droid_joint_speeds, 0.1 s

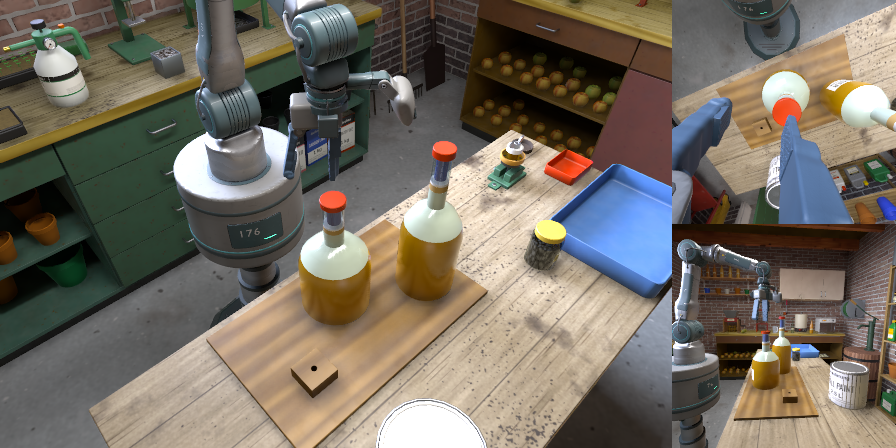R joints -16 3 105 0 71 32, 448 116 1268, 0 0 -100, 29 96 0, 62. Torso joints 269. Camera 1120 -108 1813, -68 24 -69, 34 94 -2

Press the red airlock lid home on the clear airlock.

[0.00, -0.04, -0.12, 0.00, 0.16, 0.00, 0.31, 0.000]
